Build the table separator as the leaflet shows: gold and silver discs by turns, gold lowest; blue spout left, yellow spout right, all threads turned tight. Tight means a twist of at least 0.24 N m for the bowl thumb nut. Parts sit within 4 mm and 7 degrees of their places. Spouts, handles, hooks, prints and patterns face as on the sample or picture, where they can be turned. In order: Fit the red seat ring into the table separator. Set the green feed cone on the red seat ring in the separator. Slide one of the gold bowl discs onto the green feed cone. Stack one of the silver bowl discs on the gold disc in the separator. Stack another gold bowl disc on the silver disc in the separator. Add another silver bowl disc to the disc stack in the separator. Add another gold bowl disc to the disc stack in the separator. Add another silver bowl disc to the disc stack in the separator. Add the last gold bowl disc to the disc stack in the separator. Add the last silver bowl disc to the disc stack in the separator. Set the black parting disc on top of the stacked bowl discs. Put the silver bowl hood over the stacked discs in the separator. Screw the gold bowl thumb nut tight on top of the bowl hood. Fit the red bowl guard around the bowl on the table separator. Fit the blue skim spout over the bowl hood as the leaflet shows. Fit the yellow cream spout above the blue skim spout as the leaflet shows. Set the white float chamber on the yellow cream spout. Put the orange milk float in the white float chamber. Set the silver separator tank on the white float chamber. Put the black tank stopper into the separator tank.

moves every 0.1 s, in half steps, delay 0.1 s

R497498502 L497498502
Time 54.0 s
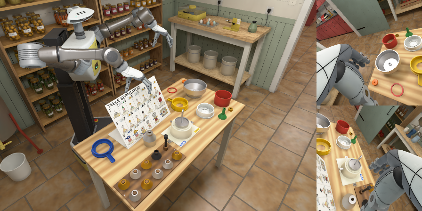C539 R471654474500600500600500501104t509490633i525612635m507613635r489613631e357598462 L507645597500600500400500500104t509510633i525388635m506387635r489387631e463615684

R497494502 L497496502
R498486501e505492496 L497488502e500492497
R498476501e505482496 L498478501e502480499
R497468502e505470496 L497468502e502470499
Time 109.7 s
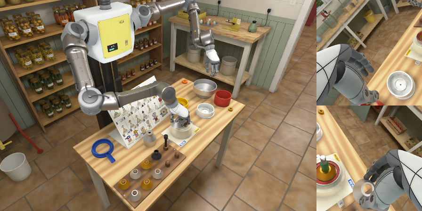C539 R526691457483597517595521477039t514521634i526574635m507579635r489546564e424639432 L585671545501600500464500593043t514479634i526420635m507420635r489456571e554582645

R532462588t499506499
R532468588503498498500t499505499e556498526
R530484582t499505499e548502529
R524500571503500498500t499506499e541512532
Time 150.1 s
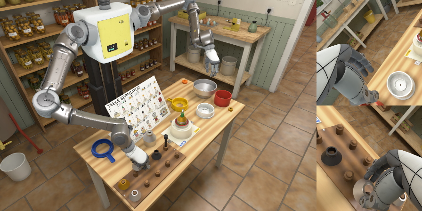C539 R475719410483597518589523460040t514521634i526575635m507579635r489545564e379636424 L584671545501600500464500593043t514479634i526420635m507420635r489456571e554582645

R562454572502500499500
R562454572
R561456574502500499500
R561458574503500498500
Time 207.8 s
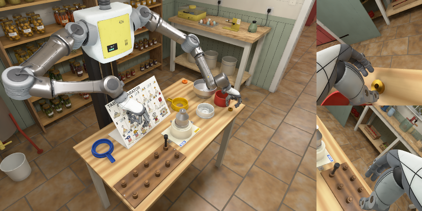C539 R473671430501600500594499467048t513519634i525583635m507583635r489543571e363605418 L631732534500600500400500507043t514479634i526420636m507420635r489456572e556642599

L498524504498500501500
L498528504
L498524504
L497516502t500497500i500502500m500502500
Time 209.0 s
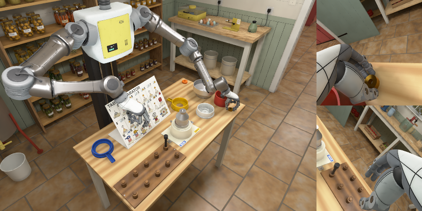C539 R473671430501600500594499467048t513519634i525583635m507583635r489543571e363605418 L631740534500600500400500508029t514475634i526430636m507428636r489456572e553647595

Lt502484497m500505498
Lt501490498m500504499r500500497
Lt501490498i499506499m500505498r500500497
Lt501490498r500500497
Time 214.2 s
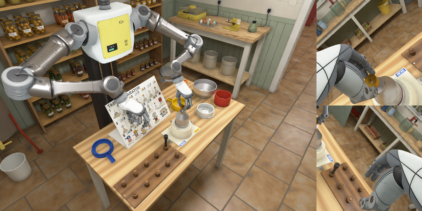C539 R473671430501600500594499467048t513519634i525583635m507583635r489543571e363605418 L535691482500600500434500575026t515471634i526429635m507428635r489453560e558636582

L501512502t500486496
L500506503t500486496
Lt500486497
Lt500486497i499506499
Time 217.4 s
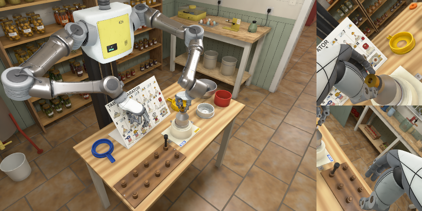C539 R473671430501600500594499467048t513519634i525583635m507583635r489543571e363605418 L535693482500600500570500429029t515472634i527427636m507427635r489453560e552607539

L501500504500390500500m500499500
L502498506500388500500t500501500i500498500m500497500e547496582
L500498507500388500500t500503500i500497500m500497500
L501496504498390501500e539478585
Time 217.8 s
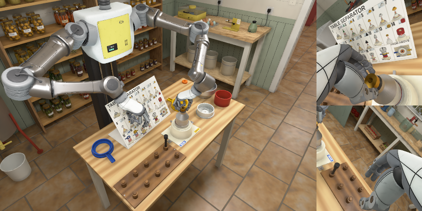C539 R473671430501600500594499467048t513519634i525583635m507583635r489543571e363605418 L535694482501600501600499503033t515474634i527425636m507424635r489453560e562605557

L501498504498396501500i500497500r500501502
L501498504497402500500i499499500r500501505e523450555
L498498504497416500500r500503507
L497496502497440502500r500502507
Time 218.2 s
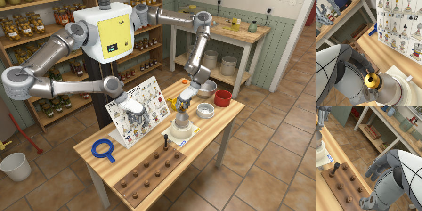C539 R473671430501600500594499467048t513519634i525583635m507583635r489543571e363605418 L535694482501600501573498569036t514476634i526423636m507423635r489455565e567593568

L498498501498460501500r500501506
L498500504498466501500e500482500
L492498506498468501500r500500502
L491500509498468501500
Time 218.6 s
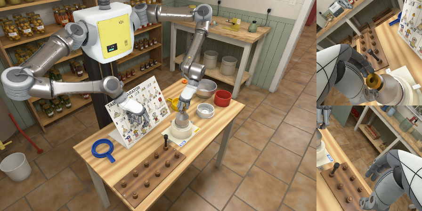C539 R473671429501600500595499467048t513519634i525583635m507583635r489543571e363605418 L535693482500600501551499586036t514476634i526423636m507423635r489456570e567590571

L497500507497464500500r500500501
L501500504499440498500
L500500503499410498500e484640566
L501500502499394498500
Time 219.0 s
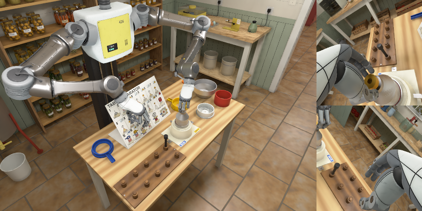C539 R473671430501600500594499467048t513519634i525583635m507583635r489543571e363605418 L535694482500600502508499600036t514476634i526423636m507423635r489456571e567614585

L500498500499390498500t500499500i500502500m500501500
L500498500498402497500t501496500i500506500m500505500e464588474
L498498501498424497500t501495500i500506500
L498500501500476497500i500506500m500505500
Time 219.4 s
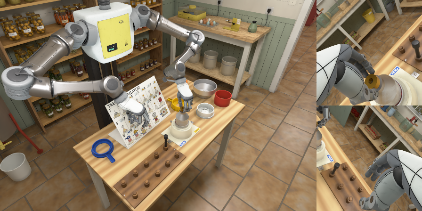C539 R473671430501600500594499467048t513519634i525583635m507583635r489543571e363605418 L535693482499600500441500581030t515473634i526428636m507427636r489456571e560633583

L500500503502532499500t500499500i500502500m500501500
L501500504502576499500t500493499i499503499m500503499r500500499e529440526
R501498504 L501500504500600500500t501487497i499505498m500505498r500500497
L499500506501608502500t501485496i499507498m500506497e534388493
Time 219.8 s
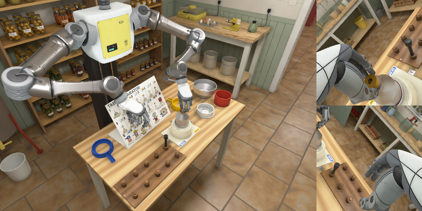C539 R473671430501600500594499467048t513519634i525583635m507583635r489543571e363605418 L535694482501600501483499599028t515472634i526429636m507428635r489456570e564623587

L498500504500608503500t501485496i499508498m500508497r500500497
L500498503500586503500t501486497i499509498r500500497
L501496502500554503500t501486497r500500497
Re504502499 L498496501500538503500t501486497r500500497e487392413
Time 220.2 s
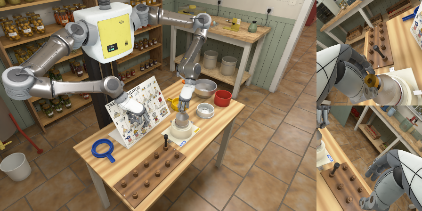C539 R473672430501600500594499467048t513519634i525583635m507583635r489543571e363605418 L535694482500600500545500590026t515472634i526430635m507429635r489456566e568597576

Re504502499 L504498499499532498500t501485496i498507498r500499497e486430433
L504498502500532497500t501487497i499506498m500507498r500499497e495494476
L501496504502534499500t501486496i498508498r500499497
L500498503503546500500t501486497r500499497e497542492
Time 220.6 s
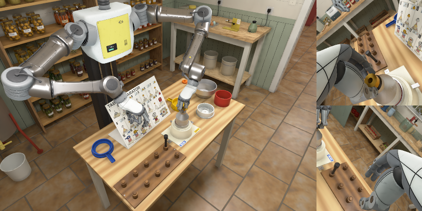C539 R473671430501600500594499467048t513519634i525583635m507583635r489543571e363605418 L535694482501600500565500576026t515471634i526429636m507429635r489455562e567591569

L501498502503568500500t501486497
L500498503501586502500t501487497r500499499
L500498503501598502500t501487496e474556440
L498498501501608502500t501487496m499508497
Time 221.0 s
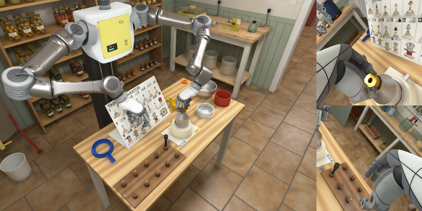C539 R473671430501600500594499467048t513519634i525583635m507583635r489543571e363605418 L535694482500600500597500526026t515471634i526429636m507428635r489454560e564603563

L498498501502612499500t500487496i498510497r500499500e454528402
L500498503502612499500t500487497
L500498503502612499500t500487497e444508402
L500496503502610499500t500487497
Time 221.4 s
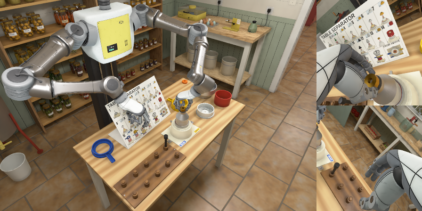C539 R473671430501600500594499467048t513519634i525583635m507583635r489543571e363605418 L535694482499600499584500446026t515471634i526429636m506429635r489453560e555607544

L500496503503596498500t500487497
L500496503503576498500t500486497i499509498e465500451
L500496503500544497500t500486497
Lt500486497
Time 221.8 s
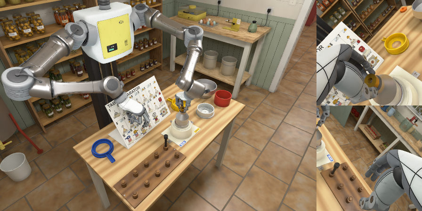C539 R473671430501600500594499467048t513519634i525583635m507583635r489543571e363605418 L535694482500600500543500410026t515471634i526429636m506429635r489453560e549607535

Lt500486496
Lt500486496
L500498503500498500500t500489497i498507498m500506498
L500498503500480500500t500496499i499503499m500502499
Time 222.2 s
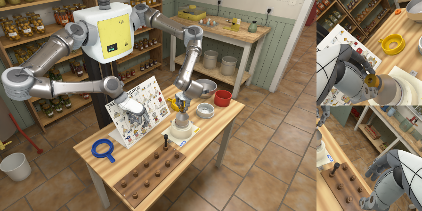C539 R473671430501600500594499467048t513519634i525583635m507583635r489543571e363605418 L535694482500600500543500410026t515471634i526429636m506429635r489453560e549607535

L500496503500454500500t500501500i500499500m500499500
L500498503500428500500e519506530
L501498504500412500500t500501500m500499500
L501498504498404501500t500501500i500499500m500499500e539500561
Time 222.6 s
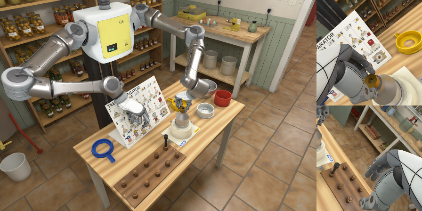C539 R473671430501600500594499467048t513519634i525583635m507583635r489543571e363605418 L535694482501600501580500440030t515473634i527427636m506427635r489453560e554607542

L501498504498402501500t500503500i500498500m500498500
L501498504498402501500t499504500i500496500m500496500e541494577
L501498504498402501500t500503500m500497500
L499498506498402501500t500501500i499497499r500502504e533480577
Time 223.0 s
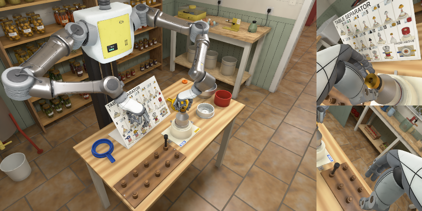C539 R473671430501600500594499467048t513519634i525583635m507583635r489543571e363605418 L535694482501600501600499510037t514476634i527424636m506424635r489453560e562605558

L499498506498404501500r500501505
L498498504496418501500t500499500i499500500r500501506e520458548
L498500504496436501500m501500500r500501506
L500500503497444500500
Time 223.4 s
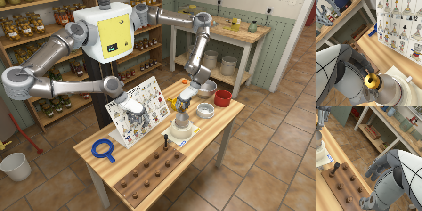C539 R473671430501600500594499467048t513519634i525583635m507583635r489543571e363605418 L535694482500600501576499565037t514476634i525423636m506423635r489455567e567596569

L501500502499448498500r500502504
Re504502499 L495498504498456501500e501484509
L490496507498464501500
L494500509498464501500
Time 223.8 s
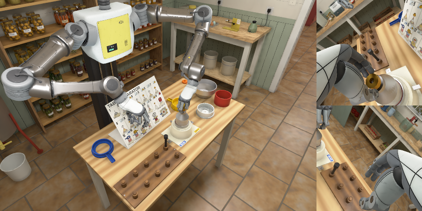C539 R473671429501600500595499467048t513519634i525583635m507583635r489543571e363605418 L535694482500600501549499587036t514476634i525423636m507423635r489457571e568593573

L499500506497462500500
L500500503497462500500t500499500i500503500m500502500
L500500503499454498500t501495500i500506499m500505500
L498500501499454498500i500506499
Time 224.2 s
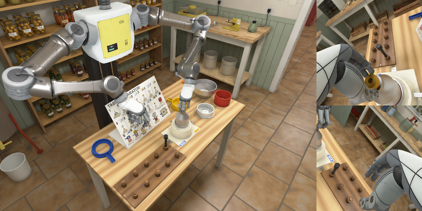C539 R473671430501600500594499467048t513519634i525583635m507583635r489543571e363605418 L535694482500600501520499598032t515474634i525426636m507425635r489457571e567610584

L498500501497492500500i500506500m500505500
L500500503498534501500i500501500m500501500
L500500503500542500500t501492498i500502499m500503498r500499498
L500500503500534500500t501487497i499506498m499505498r500500497
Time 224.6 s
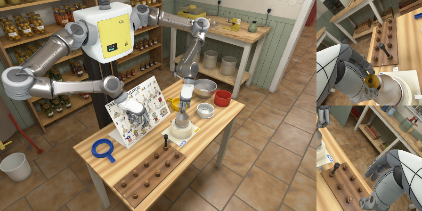C539 R473671430501600500594499467048t513519634i525583635m507583635r489543571e363605418 L535694482500600500530500595028t515472634i526427636m507428635r489457571e568607582

L497498502500530500500t501486497i499507498r500500497
L497498502500528500500t501487496i499508498m500506498r500500497e496426444
L497498502500528500500t501487497r500500497e491414430
Re504506499 L501498502500528500500t501487496r500500497e483414421
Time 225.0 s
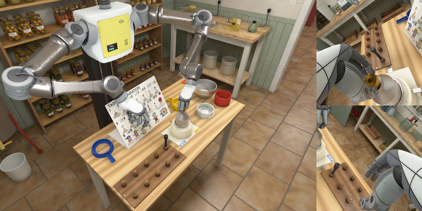C539 R473671430501600500594499467048t513519634i525583635m507583635r489543571e363605418 L535694482500600500550500586026t515471634i526429635m507429635r489456567e568592572

L501496502502528499500t501487497r500499497e483444438
L500498500502538499500t501487497r500499497
L498498501502554499500t500487497r500499497
L500496503501562502500t501486497m500505499r500499497
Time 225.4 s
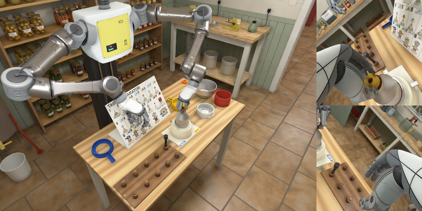C539 R473671430501600500594499467048t513519634i525583635m507583635r489543571e363605418 L535694482501600500573499568026t515471634i526429635m507429635r489455563e566593568

L500498503501572502500t501486497
L497498502500586500500t500487497r500499499
L497498502500596500500t500488497r500499499e470544431
L498498504503600500500t500488497
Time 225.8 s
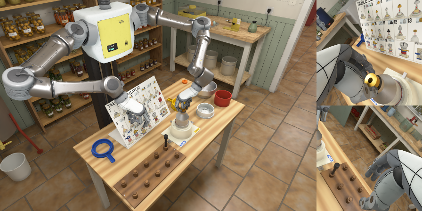C539 R473671430501600500594499467048t513519634i525583635m507583635r489543571e363605418 L535694482500600499599500513026t515470634i526428635m507429635r489454561e563605560

L498498504503602500500t500487497e454522405
L498498504502600499500t500487497
L498498504502600499500t500487497
L498498504503600498500t500487497e448496421
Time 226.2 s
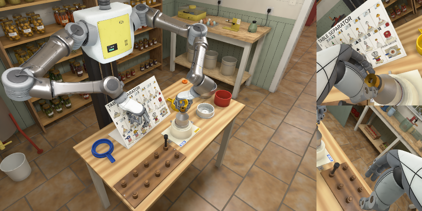C539 R473671430501600500594499467048t513519634i525583635m507583635r489543571e363605418 L535694482499600499581500442026t515471634i526428635m507429635r489454560e554608543

L501498504502600496500t500487496e453484428
L501498504500600497500t500487496
L501498504502590499500t500487496
L501498504502574499500t500488497e480494475
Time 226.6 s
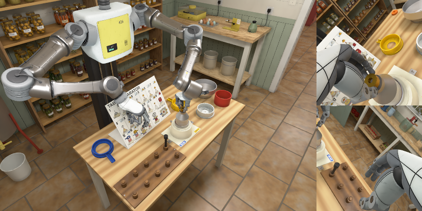C539 R473671429501600500594499467048t513519634i525583635m507583635r489543571e363605418 L535694482499600500523500403026t515471634i526428635m507429635r489454560e548605533

L501498504500534497500t500494499i499503499m500503499
L501498504500482497500t500500501i500499500m500499500
L501498504500438497500t500501500
L502498503500414500500i500499500m500499500e514512519
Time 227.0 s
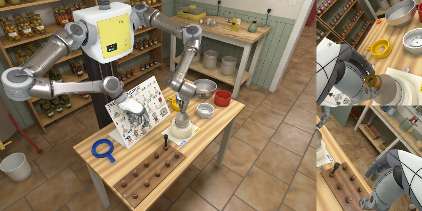C539 R473671430501600500594499467048t513519634i525583635m507583635r489543571e363605418 L535694482500600500529500404029t515473635i526427635m507428635r489454560e548605533

L502498503500404500500t500500499i500499500m500499500
L501498504500400500500t500501500i500498500m500499500
L501498504498400501500t500503500i500497500m500497500e539504558
L501498504498400501500
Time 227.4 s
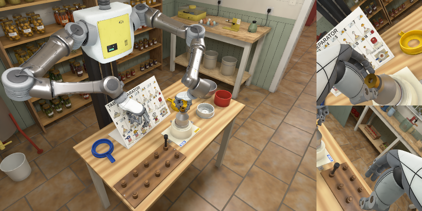C539 R473671430501600500594499467048t513519634i525583635m507583635r489543571e363606418 L535694482501600500585500448033t515474634i526425635m507425636r489454560e555606543

L501496504498400501500t500501500r500501502e542492576
L501496504498400501500r500501505
L501498504498400501500r500501506e536478577
L499500506498400501500r500501506
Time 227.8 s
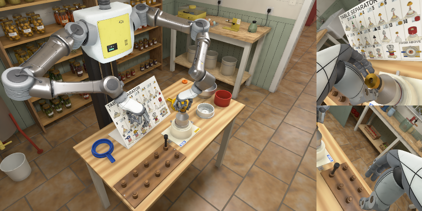C539 R473671430501600500594499467048t513519634i525583635m507583635r489543571e363605418 L535694482501600501598499520036t514475634i526423635m507423636r489455565e563602560

L500498503497410500500i499500500r500501505e523456555
L498498504496428501500r500501505e512448526
L497496502497438500500
L493500500498446501500e480404448
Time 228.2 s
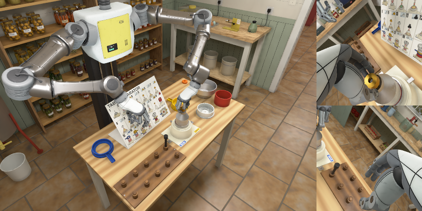C539 R473671430501600500594499467048t513519634i525583635m507583635r489543571e363605418 L535694482501600501570499571035t514475634i525423635m507423636r489456571e566589565

L488500501497460502500t500501500
L494496505498470501500
L501492504500472500500
L502496503500472497500t500499500
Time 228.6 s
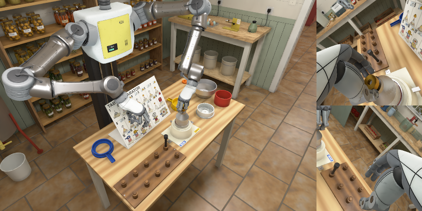C539 R473672429501600500594499467048t513519634i525583635m507583635r489543571e363606418 L534694482499600500549501587037t514476634i525423635m507423636r489456571e552565542

L502498506500474497500
L500500507502474499500
L498500504500474500500t500499500m500502500e468492466
L497500502499464498500t501496500i500504500m500505500e469494468
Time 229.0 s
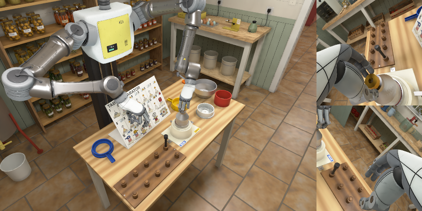C539 R473671430501600500595499467048t513519634i525583635m507583635r489543571e363606418 L535694482499600500530500595036t514475634i525423635m507424636r489456571e542560532

L497500502502454499500t501495500m500506500e465494466
L497498502502482499500i500505500m500506500
L495500504500528500500t500501500i500505500m500501499
L498500504500554500500t500499500i500502500m500502499
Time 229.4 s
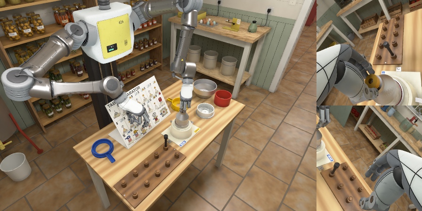C539 R473671429501600500594499467048t513519634i525583635m507583635r489543571e363606418 L534694482500600500521500598029t514474635i525429635m507429636r489456571e542560531

L501500504501558502500t501492499m500503499r500500499
L497500502500558503500t501487497i500502499m500506498r500500497
L500498503497558500500t502483496i499505499m500508498e605626646
L507496503498560497500t502482496i499504499m500506498r500500497e575642621
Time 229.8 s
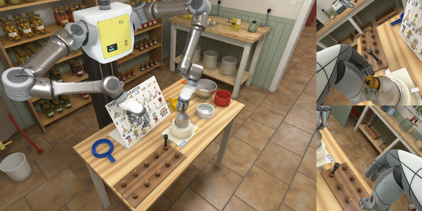C539 R473671430501600500594499467048t513519634i525583635m507583635r489543571e363606418 L534694482500600501561499579027t515473634i525431635m507429635r489456569e560575554

L506496501498564501500t501484496m499507498r500500497e541632577
L504496499500572503500t501485497m499508497r500500497
L503496498498586501500t501487496i500505498m499510496r500499497e490582480
L503496498498594501500t501487497r500499497
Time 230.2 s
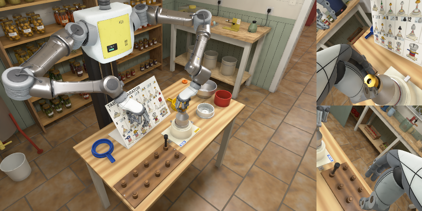C539 R473671430501600500594499467048t513519634i525583635m507583635r489543571e363606418 L535694483501600500593499536026t515471634i525429635m507427636r489456565e564597562

L500496497500598503500t501488497i499506498r500499497e464544423
L499496498501600502500t500488497r500499497
L499496498500600500500t500488497e451518412
L499496498499600498500t500488497r500499498
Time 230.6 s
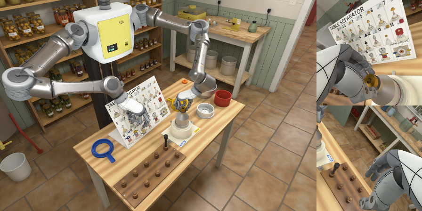C539 R473671430501600500595499467048t513519634i525583635m507583635r489543571e363606418 L535694483499600500593501464026t515471634i525429635m507427636r489454562e557604547

L497496500500602497500t500488497e448504421
L497496500502600499500t500488497r500499499
L496496498502600499500t500488497e454486440
L496496501500594497500t500488497
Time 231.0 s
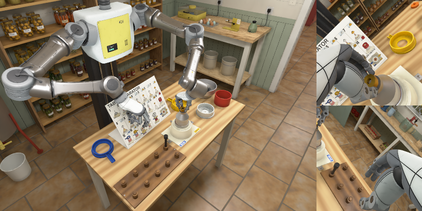C539 R473671430501600500594499467048t513519634i525583635m507583635r489543571e363605418 L535694482499600500543500410026t515471634i525429635m507428636r489453560e548603533

L496496501500580497500t500488497m500510497
L496496501500558500500t500487497
L494496502500530500500t500487497
L495496504t500487497e492496489
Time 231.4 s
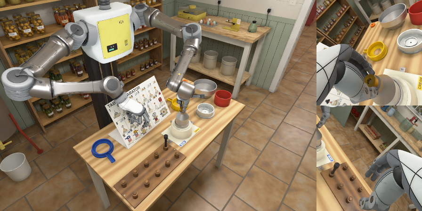C539 R473671430501600500594499467048t513519634i525583635m507583635r489543571e363605418 L535694482500600500502500400027t515471634i525429635m507428636r489453560e546602530

Lt500487497
Lt500487497i500505499
L495496504500490500500t500492498i500503499m500506498
L495496504500468500500t500499500i500501500m500501500
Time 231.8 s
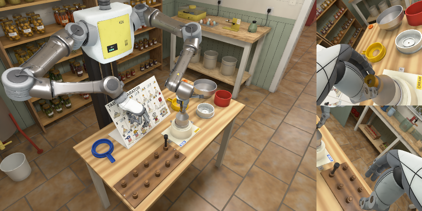C539 R473671430501600500594499467048t513519634i525583635m507583635r489543571e363605418 L535694482501600500504500400027t515472634i526430635m507428636r489453560e546601530

L497496502498442501500t500501500i499499500m500499500
L497498502498418501500e513512518
L500498503500406500500t500501500i499499500m500499500
L501498502500402500500m500499500e529510541
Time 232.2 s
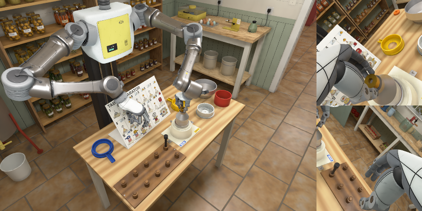C539 R473671430501600500594499467048t513519634i525583635m507583635r489543571e363605418 L535694482501600500557500418031t515474634i525427635m507426636r489453560e549603534

L500500503498400501500t500503500i500497500m500496500e537506552
L500498503498398501500m500497500
L501496504498400501500e544490574
L501498504497400502500m500499500r500501503e541478574
